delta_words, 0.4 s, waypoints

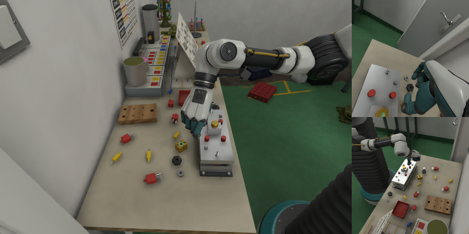R 60 424 402, 0 100 -1, -40 -1 -92, 22, tips 16 21 107, 17 72 107, 6 43 74, -10 40 66, -21 39 60. Base. Camera 550, -3 67 74, 100 4 0

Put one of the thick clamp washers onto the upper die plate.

R left 34 down 17 near 35 cw 14 tipleft 1 close 6t501502499i500498500m500500499r500500500l500500500 B500500500
